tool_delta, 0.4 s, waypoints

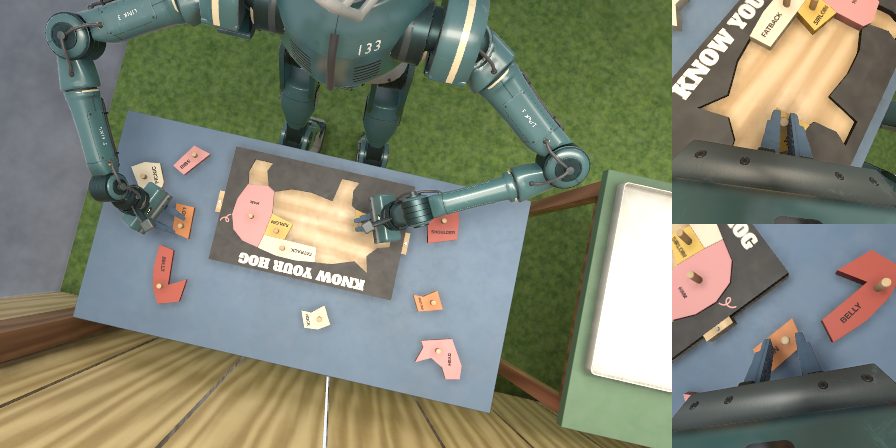R -399 1194 96, 39 87 -30, -59 -1 -81, 31. L 68 1195 92, -55 83 -8, -14 0 99, 11. Base. Camera 1245, 1 100 8, 100 -1 0

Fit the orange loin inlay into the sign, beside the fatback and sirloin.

R497501522500500500500 L497500505501500499495 B500500500
